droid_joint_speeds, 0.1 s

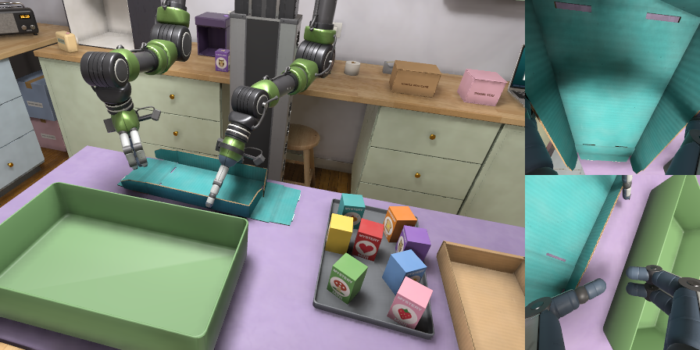R joints -2 17 83 4 -111 -33, 594 -138 107, 35 42 -84, 74 42 52, 24, tips 0 -16 125, 12 25 130, -12 24 130. L joints -21 -2 92 -5 -49 -155, 493 37 26, -1 -20 -98, 100 -4 0, 126, tips 0 106 124, 12 -102 129, -12 -103 128. Torso joints 718. Base. Camera 1205 279 577, -81 -15 -57, -23 97 6

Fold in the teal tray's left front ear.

[0.08, 0.14, -0.20, -0.36, 0.15, -1.43, 0.74, 0.000, -0.013, 0.006, 0.000, 0.000, 0.000, 0.000, 0.000, 0.000, 0.00, 0.00, 0.00, 0.00, 0.00, 0.00, 0.00, 0.000, -0.015, 0.005, 0.000, 0.000, 0.000, 0.000, 0.000, 0.000, 0.000, 0.000, 0.000, 0.00]
